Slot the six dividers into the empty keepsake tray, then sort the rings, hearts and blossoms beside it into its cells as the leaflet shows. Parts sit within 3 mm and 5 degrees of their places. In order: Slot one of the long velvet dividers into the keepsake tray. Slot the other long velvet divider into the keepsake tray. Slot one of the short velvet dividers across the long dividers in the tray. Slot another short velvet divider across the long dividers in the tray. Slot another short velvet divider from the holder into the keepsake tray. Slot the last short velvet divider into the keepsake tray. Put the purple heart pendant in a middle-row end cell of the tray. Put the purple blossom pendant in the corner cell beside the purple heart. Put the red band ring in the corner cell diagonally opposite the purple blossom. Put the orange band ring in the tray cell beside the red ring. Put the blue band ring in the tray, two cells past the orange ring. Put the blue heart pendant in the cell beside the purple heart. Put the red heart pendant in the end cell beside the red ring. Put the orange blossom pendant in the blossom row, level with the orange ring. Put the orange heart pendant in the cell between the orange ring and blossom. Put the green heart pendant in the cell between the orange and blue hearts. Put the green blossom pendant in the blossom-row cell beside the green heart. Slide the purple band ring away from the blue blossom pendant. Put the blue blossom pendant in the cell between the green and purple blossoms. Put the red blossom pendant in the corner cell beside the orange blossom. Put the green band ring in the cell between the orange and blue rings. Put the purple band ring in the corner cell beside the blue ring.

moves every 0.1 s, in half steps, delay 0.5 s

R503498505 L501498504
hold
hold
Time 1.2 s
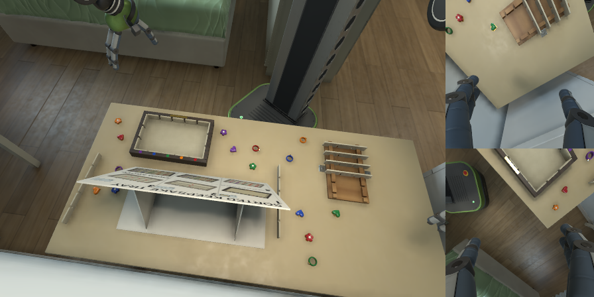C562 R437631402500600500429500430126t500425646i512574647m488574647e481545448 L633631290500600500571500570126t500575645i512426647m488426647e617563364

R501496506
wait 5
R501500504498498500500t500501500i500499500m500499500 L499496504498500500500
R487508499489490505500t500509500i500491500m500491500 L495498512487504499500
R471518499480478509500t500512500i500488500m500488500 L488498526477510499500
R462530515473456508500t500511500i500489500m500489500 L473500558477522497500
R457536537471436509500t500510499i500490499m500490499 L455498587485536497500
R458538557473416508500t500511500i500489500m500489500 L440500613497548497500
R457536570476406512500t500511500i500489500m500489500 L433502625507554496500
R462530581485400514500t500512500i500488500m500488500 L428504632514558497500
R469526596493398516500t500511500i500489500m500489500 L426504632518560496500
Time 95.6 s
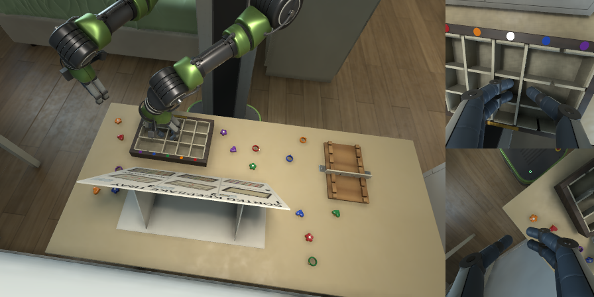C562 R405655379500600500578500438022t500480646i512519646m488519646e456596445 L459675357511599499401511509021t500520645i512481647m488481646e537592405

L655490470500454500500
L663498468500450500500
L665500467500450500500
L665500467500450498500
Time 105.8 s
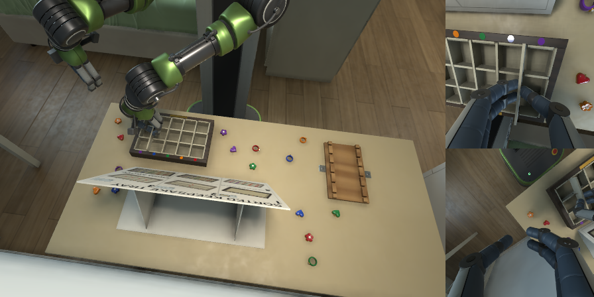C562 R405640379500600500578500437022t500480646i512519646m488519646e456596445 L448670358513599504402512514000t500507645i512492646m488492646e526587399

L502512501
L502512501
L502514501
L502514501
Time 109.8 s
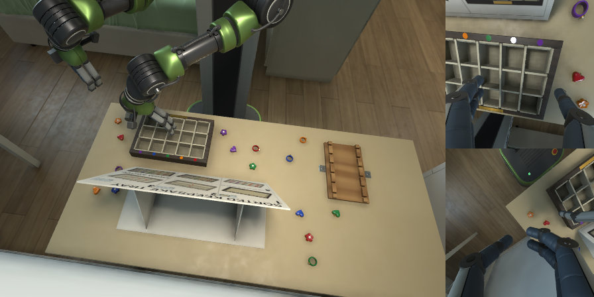C562 R405640379500600500578500437022t500480646i512519646m488519646e456596445 L448667358512599499402512513124t500570647i512430648m488429648e530589403

L586500490501520504500t500490499i500510499m500510499
L608500487501524506500t500490499i500510499m500510499
L618500486501528506500t500489500i500511500m500511500
L621500484501528506500t500488500i500511500m500512500
L621500484503528505500t500488498i500512498m500512498
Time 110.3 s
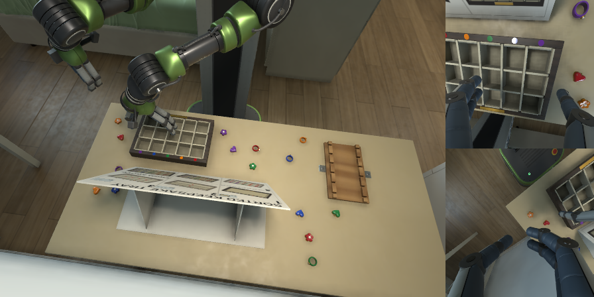C562 R405640379500600500578500437022t500480646i512519646m488519646e456596445 L450667358512599498402512514119t500569646i512432647m488433647e531590403

L621500484503528505500t500488494i500512494m500512494
L621498484503528503500t500488488i500512489m500512488
L621500484503528503500t500487486i500513486m500512486
L621504484503528503500t500488489i500511489m500511489
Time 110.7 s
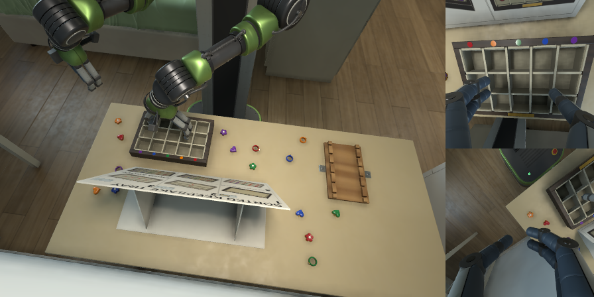C562 R405640379500600500578500437022t500480646i512519646m488519646e456596445 L467667355508600497404509527093t500556645i512446647m488446646e543594408

L617516483503528503500t500489494i500510494m500510495
L605536485503524503500t500501500i500498500m500499500
L584552488502520501500t500494497i500505498m500505498
L550556494t500496500i500505500m500504500
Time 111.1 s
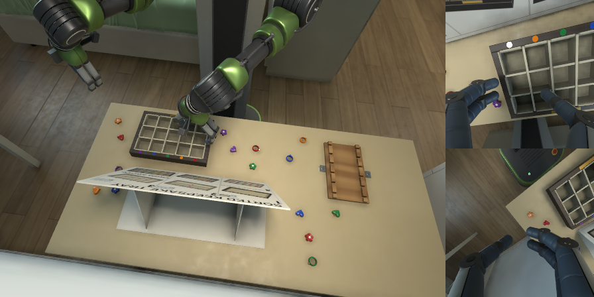C562 R405640379500600500578500437022t500480646i512519646m488519646e456596445 L488667352504600498410504544063t500541640i512461641m488461641e554596413

L522546497t500493497i500506498m500506498
L506528499t500499501i500501500m500501500
Lt500497499i500502499m500502499
Lt500493497i500506498m500505498
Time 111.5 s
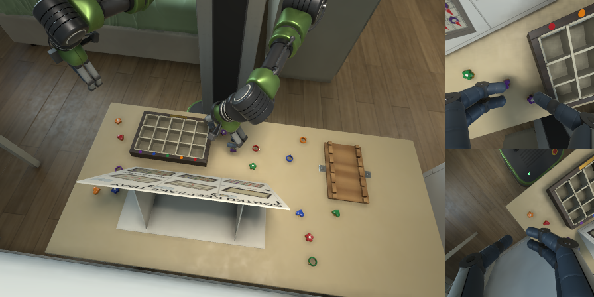C562 R405640379500600500578500437022t500480646i512519646m488519646e456596445 L509669349500600499419500558039t500528630i512472631m488473631e558596416

Lt500499500i500501500m500501500
Lt500502501m500500501
hold
L500500502
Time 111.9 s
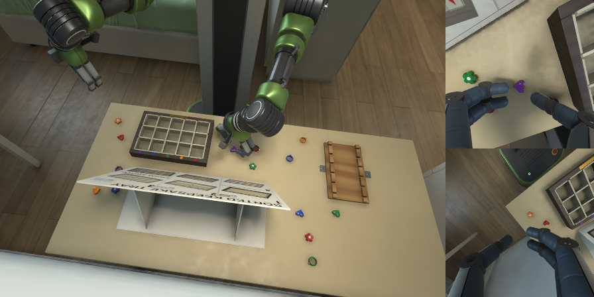C562 R405640379500600500578500437022t500480646i512519646m488519646e456596445 L515678348500600500422500562031t500524628i512476630m488476630e558596414

Lt500501501
hold
hold
hold
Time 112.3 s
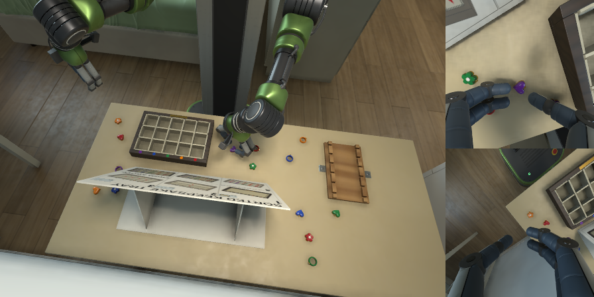C562 R405640379500600500578500437022t500480646i512519646m488519646e456596445 L515678348500600500422500562026t500522628i512478630m488478630e558596414

L500508502500502500500t500497500i500502501m500502500
L500516502502504500500t500495500i500504501m500505500
L499520502t500495500i500505500
L500518502t500495500i500505500m500505500
L500514500500502500500t500495500i500505500m500505500
Lt500495500i500505500m500505500
L500504502t500495500i500505500m500505500
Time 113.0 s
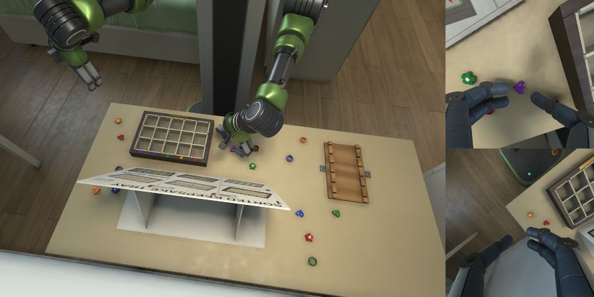C562 R405640379500600500578500437022t500480646i512519646m488519646e456596445 L515679348500600500422500563029t500524630i512477630m488478630e558596414

Lt500495500i500505500m500505500
Lt500495500i500505500m500505500
Lt500495500i500505500m500505500
Lt500499499i500501499m500501499
